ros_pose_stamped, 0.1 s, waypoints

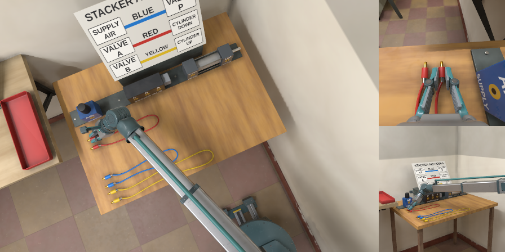R 971 511 21, 2 72 -70, 100 -3 0, 15. Base. Camera 694 171 1090, 14 -6 -99, -41 -91 0
pose: {position: {x: 0.9713, y: 0.5106, z: 0.0206}, orientation: {x: -0.660, y: -0.642, z: -0.279, w: 0.274}}
gripper: {position: 0.0146}
base: {forward: 0.0000, left: 0.0000, turn_left: 0.000}

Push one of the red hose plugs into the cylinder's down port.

pose: {position: {x: 0.9717, y: 0.4964, z: 0.0667}, orientation: {x: -0.687, y: -0.613, z: -0.292, w: 0.257}}
gripper: {position: 0.0003}
